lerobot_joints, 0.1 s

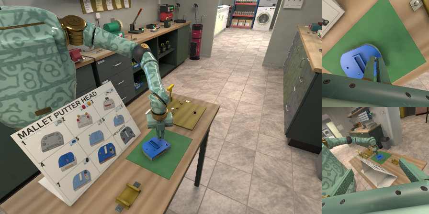R joints 3 59 27 120 -77 92 -64, 347 -283 432, 23 94 -26, 95 -28 -14, 110. L joints 60 53 -81 80 -132 85 151, 464 377 46, -2 3 -100, 55 84 1, 7. Torso joints 448. Base. Camera 939 -11 622, -64 53 -56, 65 76 -1
{"right_j1.pos": 3.4, "right_j2.pos": 58.6, "right_j3.pos": 27.4, "right_j4.pos": 119.8, "right_j5.pos": -76.9, "right_j6.pos": 92.4, "right_j7.pos": -64.2, "right_grip.pos": 100, "left_j1.pos": 60.3, "left_j2.pos": 52.9, "left_j3.pos": -80.8, "left_j4.pos": 79.7, "left_j5.pos": -132.3, "left_j6.pos": 85.4, "left_j7.pos": 150.6, "left_grip.pos": 7, "t1.pos": 448.1, "forward.pos": 0.0, "left.pos": 0.0, "turn_left.pos": 0.0}

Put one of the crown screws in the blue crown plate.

{"right_j1.pos": 3.3, "right_j2.pos": 58.6, "right_j3.pos": 27.4, "right_j4.pos": 119.8, "right_j5.pos": -76.9, "right_j6.pos": 92.4, "right_j7.pos": -64.2, "right_grip.pos": 100, "left_j1.pos": 59.8, "left_j2.pos": 53.1, "left_j3.pos": -80.6, "left_j4.pos": 80.0, "left_j5.pos": -132.5, "left_j6.pos": 84.5, "left_j7.pos": 151.2, "left_grip.pos": 6, "t1.pos": 448.1, "forward.pos": 0.0, "left.pos": 0.0, "turn_left.pos": 0.0}
